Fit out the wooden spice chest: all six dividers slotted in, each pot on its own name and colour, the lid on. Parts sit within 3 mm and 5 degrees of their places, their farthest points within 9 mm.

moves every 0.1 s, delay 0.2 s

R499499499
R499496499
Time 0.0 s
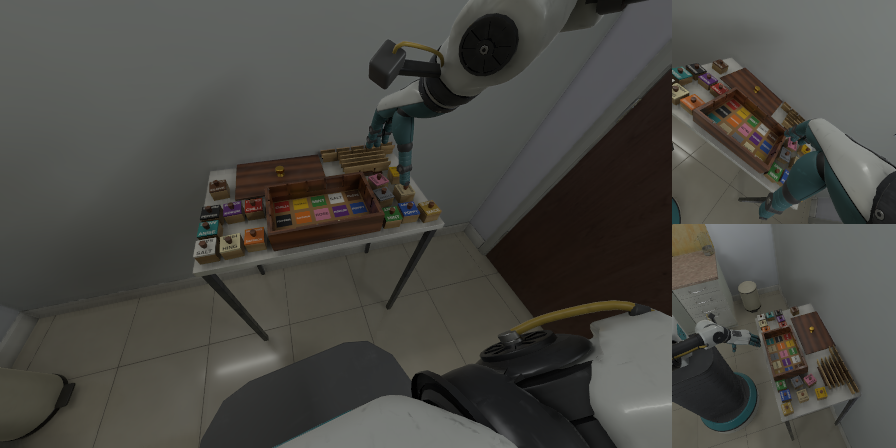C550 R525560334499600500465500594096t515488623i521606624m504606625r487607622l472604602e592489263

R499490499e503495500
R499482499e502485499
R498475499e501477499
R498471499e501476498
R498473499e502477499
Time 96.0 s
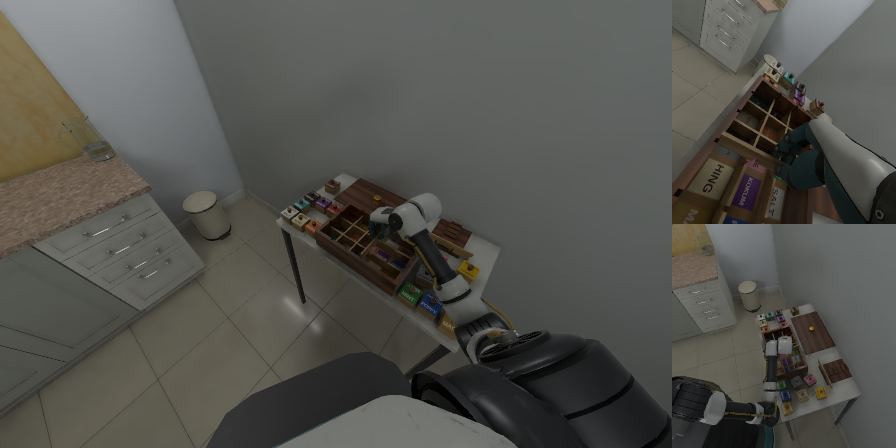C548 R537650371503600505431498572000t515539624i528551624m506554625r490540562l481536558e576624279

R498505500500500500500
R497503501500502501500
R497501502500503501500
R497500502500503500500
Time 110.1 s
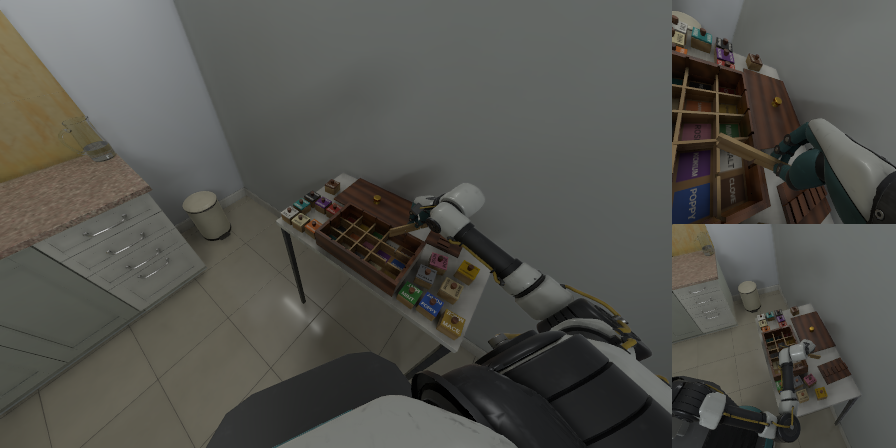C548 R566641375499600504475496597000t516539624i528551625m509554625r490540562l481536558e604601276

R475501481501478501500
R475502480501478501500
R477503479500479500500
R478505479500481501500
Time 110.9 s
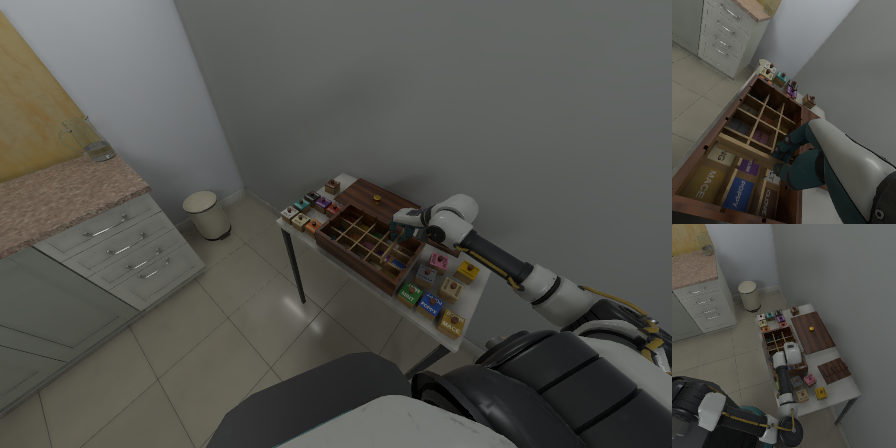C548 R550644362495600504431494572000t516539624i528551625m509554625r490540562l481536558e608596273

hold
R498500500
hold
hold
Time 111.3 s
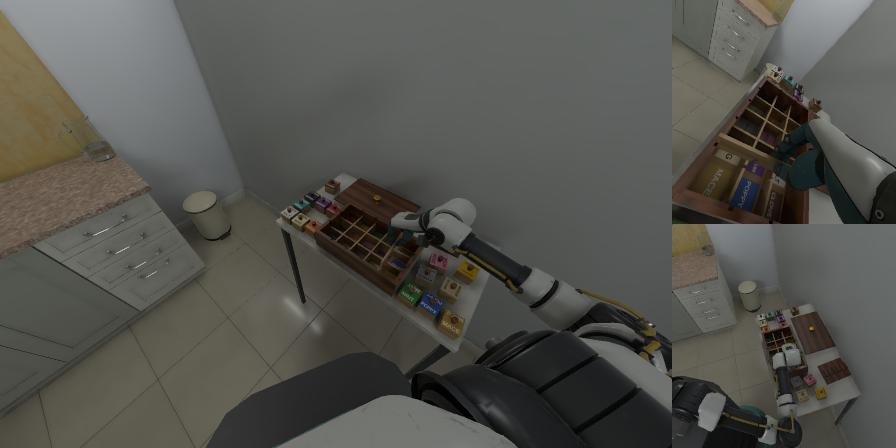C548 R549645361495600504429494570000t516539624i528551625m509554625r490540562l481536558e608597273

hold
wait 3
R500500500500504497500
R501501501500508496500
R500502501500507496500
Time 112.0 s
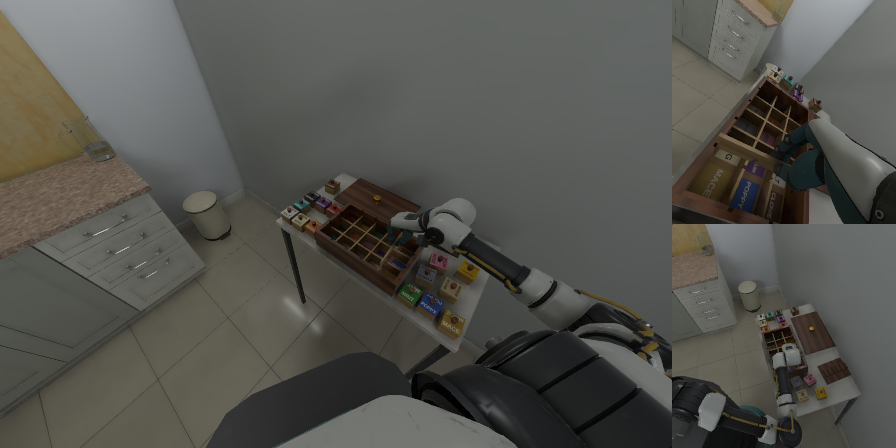C548 R549646361496600504430494571000t516539624i528551625m509554625r490540562l481536558e607599272

R500502501
R499502500
R499502500
R498502500501499500500
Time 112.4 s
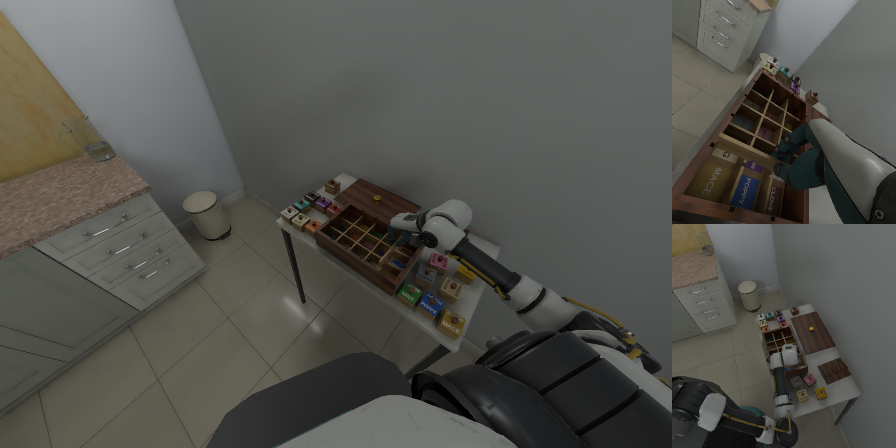C548 R550647361499600504434497575000t516539624i528551625m509554625r490540562l481536558e604603271

R497502500502498499500
R496502500
R496502500502498498500
R497502500
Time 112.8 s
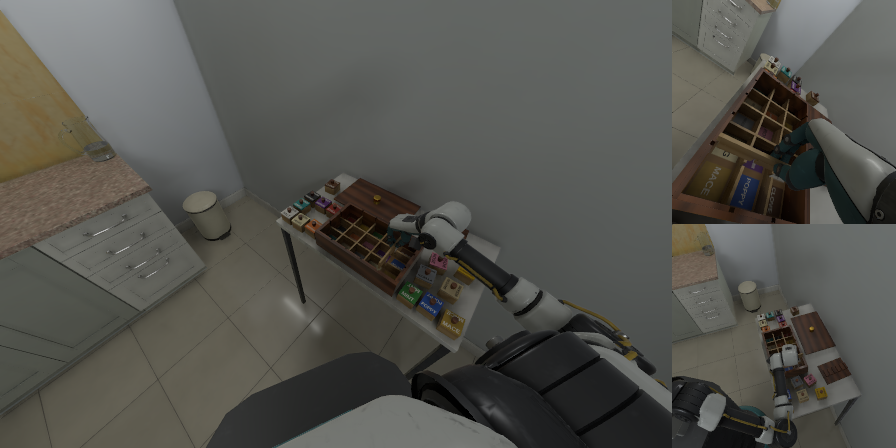C548 R549648361500600505433496574000t516539624i528551625m509554625r490540562l481536558e603605271

R498503499502499498500
R500505498501501499500
R501507497
R501507497
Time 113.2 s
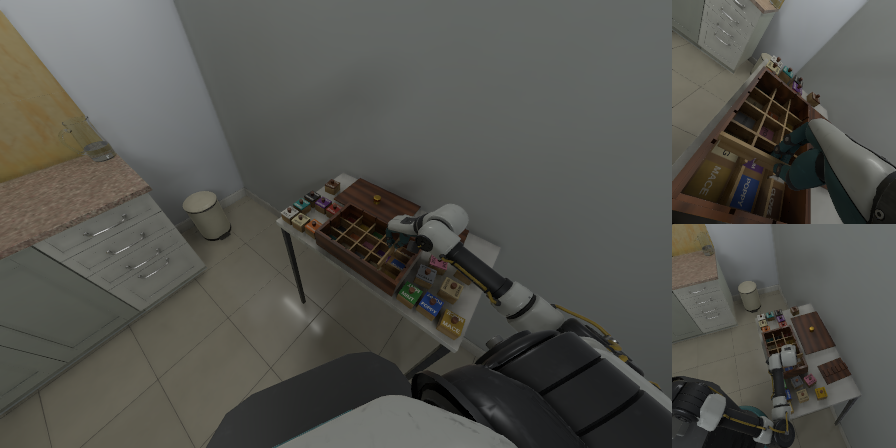C548 R549650361502600508432496574000t516539624i528551625m509554625r490540562l481536558e601608269

R500506499
R499504500
R497502501500502500500
R496501502500503500500
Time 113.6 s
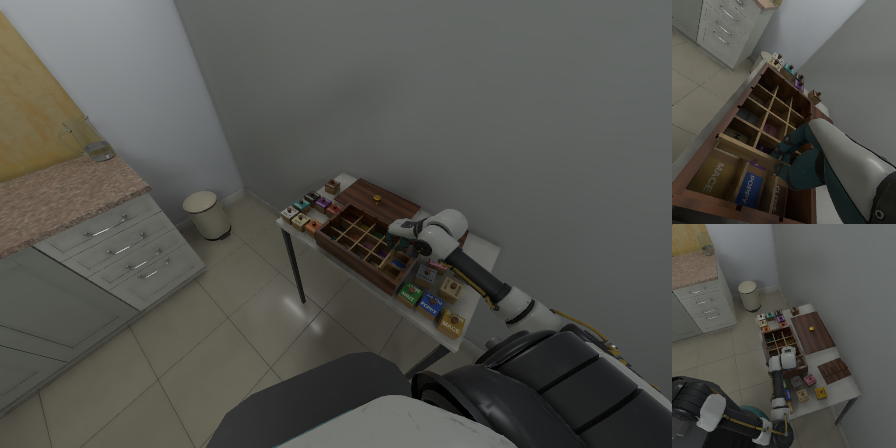C548 R550653361502600507433496574000t516539624i528551625m509554625r490540562l481536558e600609268

R496501502500503500500
R498501501
R498502501
R499502499499499500500
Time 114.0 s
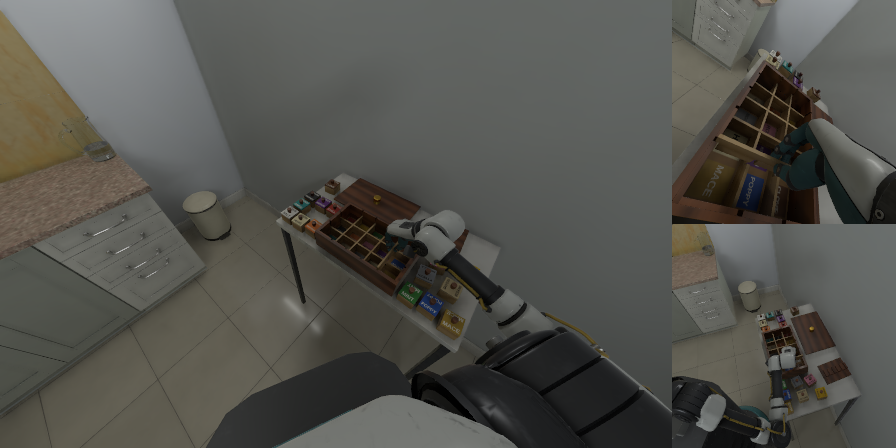C548 R549654361502600507435496576000t516539624i528551625m509554625r490540562l481536558e598612268

R499502498499498501500
R499501497
R499501498
R498500499499499501500
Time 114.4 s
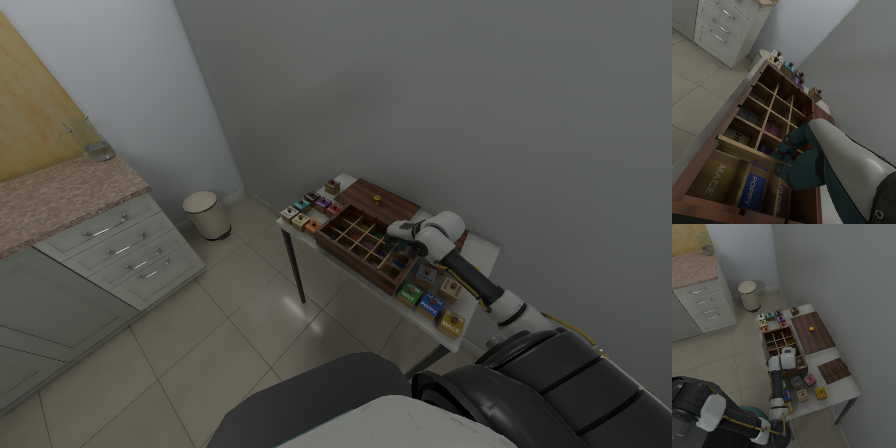C548 R549655360501600507434496575000t515539624i528551625m509554625r490540562l481536558e598611267

R498499501
R499499501499499501500
R500499501499500500500
hold
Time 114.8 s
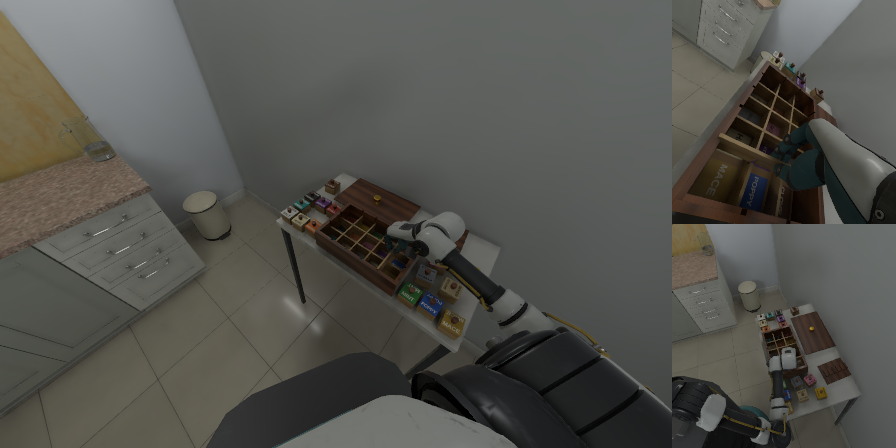C548 R549655361500600505434496575000t516539624i528551625m509554625r490540562l481536558e598611268

R499499500
R499499499500500500500
hold
hold
hold
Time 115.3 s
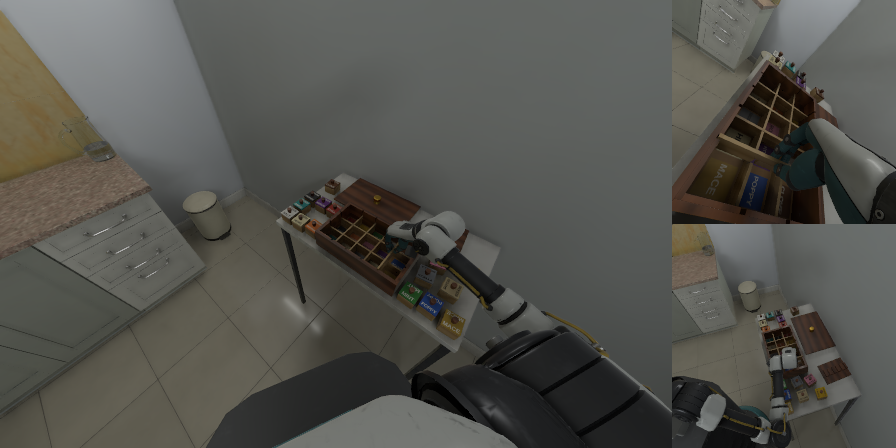C548 R549655361500600505434496575000t516539624i528551625m509554625r490540562l481536558e598611268

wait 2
R498500500501500500500
R498502500502500500500
R498504499502500500500
R498504499
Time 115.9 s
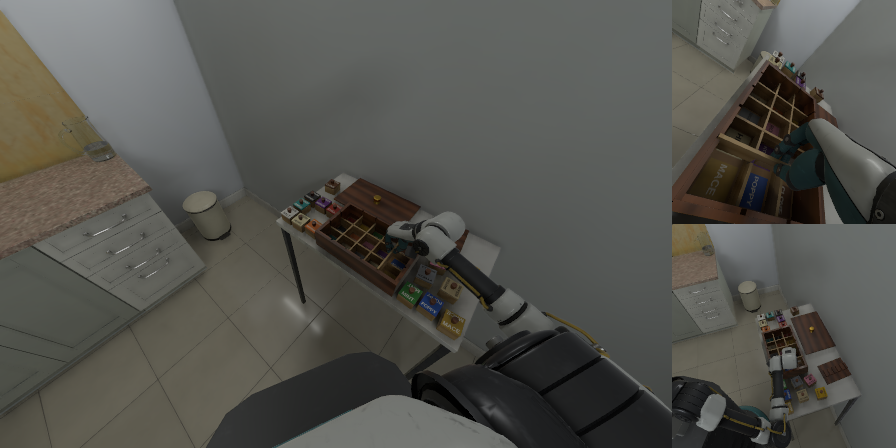C548 R549656361500600506434496575000t516539624i528551625m509554625r490540562l481536558e598612268

R498505499498500501500
R499505500496500503500
R499504500496500504500
R500502501497499503500
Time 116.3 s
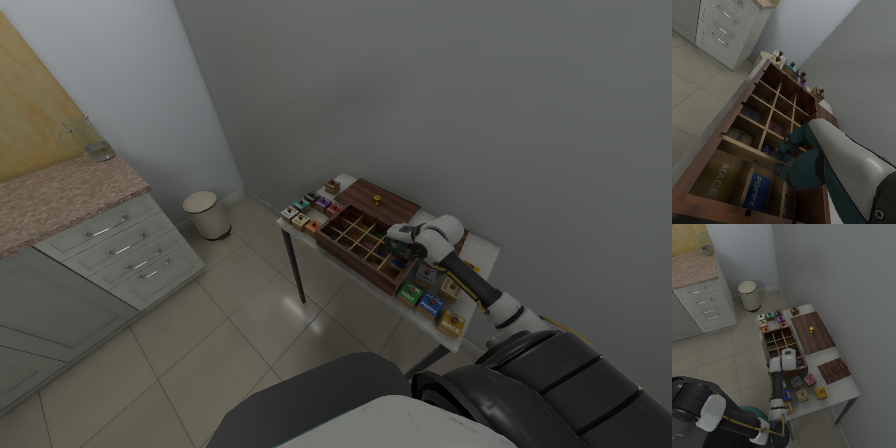C548 R549658360498600504434496575000t515539624i528551625m509554625r490540562l481536558e597613267

R500501501499499501500
R500501501501500499500
R499501501502500498500
R499501500502500498500
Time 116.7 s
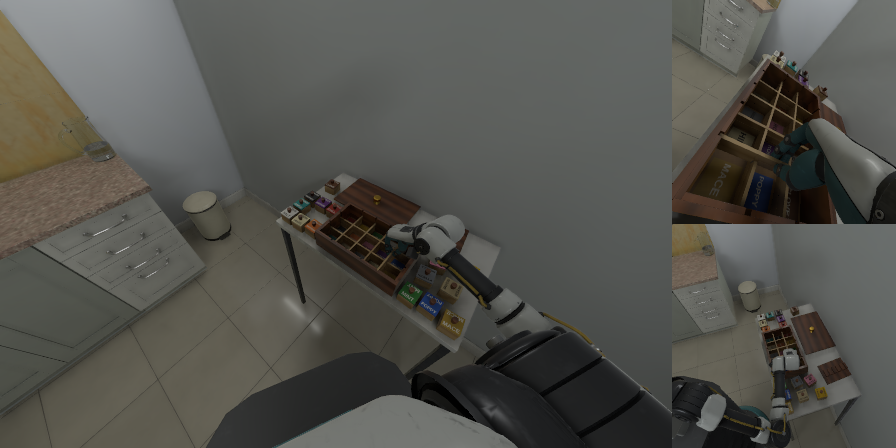C548 R549659361496600503434495575000t516539624i528551625m509554625r490540562l481536558e597613268

R499502499502500498500
R499504499
R498505499
R498505500
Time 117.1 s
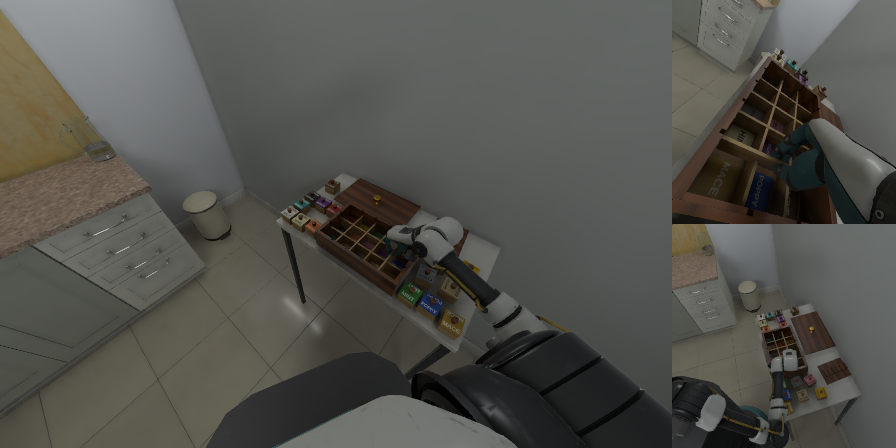C548 R549661361498600505434495575000t516539624i528551625m509554625r490540562l481536558e596614267

R498505500
R499505500
R499505499
R499505500
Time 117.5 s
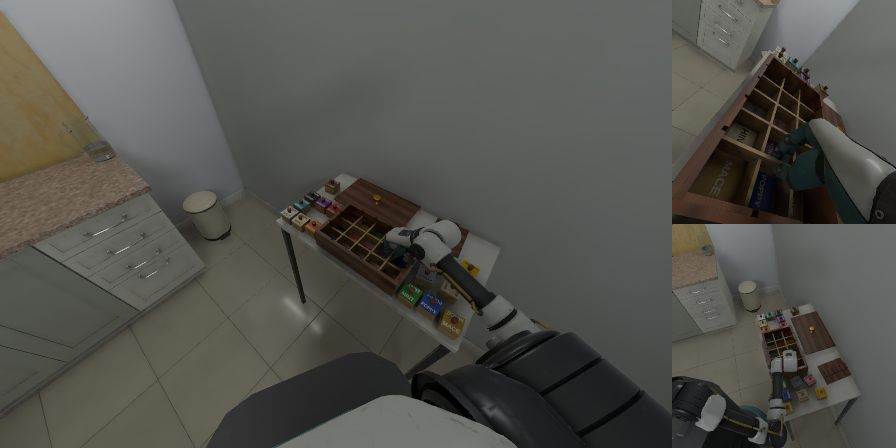C548 R549663361498600505434495575000t516539624i528551625m509554625r490540562l481536558e594616266

R499505500
R499503500
hold
hold
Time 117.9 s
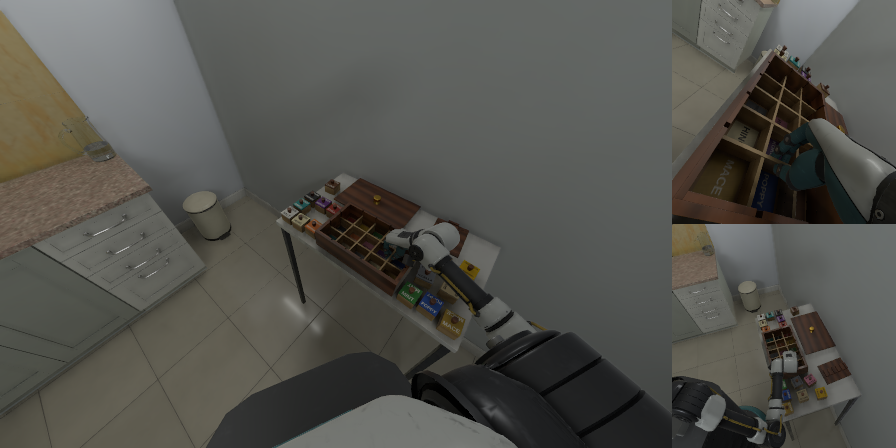C548 R549665361498600505434495575000t515539624i528551625m509554625r490540562l481536558e593617266

R499500500t502519492i495491496m498491496l500499500
R499498500t500502500i500499500m500499500l500500501
R499497500t500498500i500502500m500502500l500501500
Rt500497500i501505500m500504500l501501500
Rt500495499i501509500m500506499r500500501l500501500
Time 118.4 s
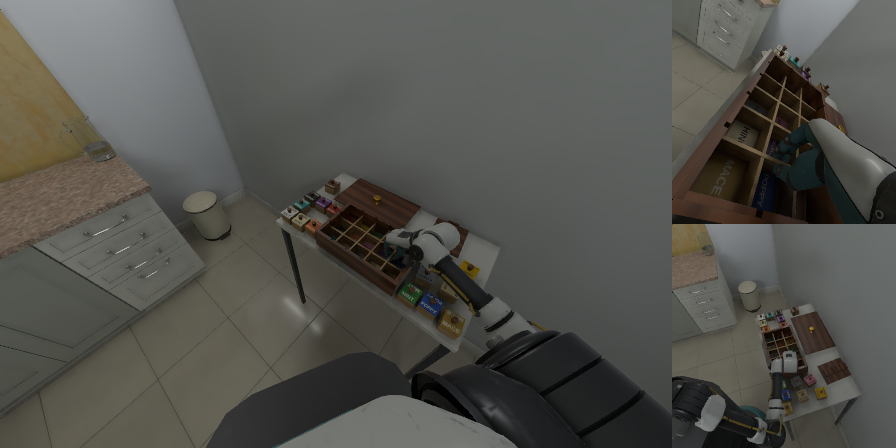C548 R549664361498600505434495575001t516537625i529552625m510555625r490540562l480535559e593617266

Rt500495500i498509500m498506500r500500502l500501500
Rt500498500i496505500m498503500l499501500
Rt500495500i496506500m498505501r500500502l500501500
R499496500r500500502l500501500
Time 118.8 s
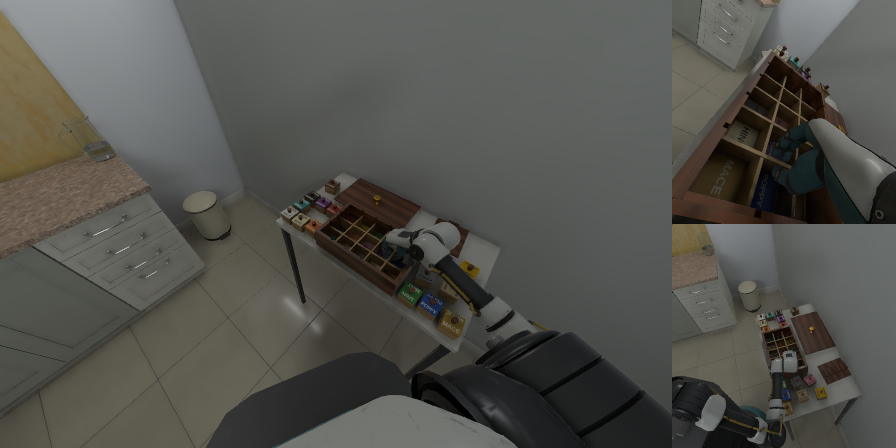C548 R549664361498600505434495575014t515532624i528561625m509561625r490540563l480537558e593616266

R498492500i498503500m499503500l500501500
R496486501i499501500l500501500
R491479503
R479470510500501500500l500501501
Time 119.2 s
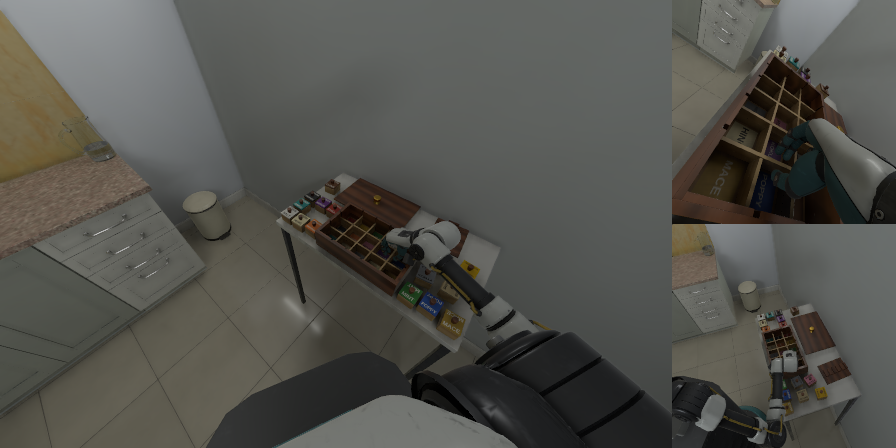C548 R549663361498600505434495575022t515528624i524565625m507565625r490540565l479538558e594616266

R466467517
R454472523500502500500
R447479527500502500500
R444487528500502500500
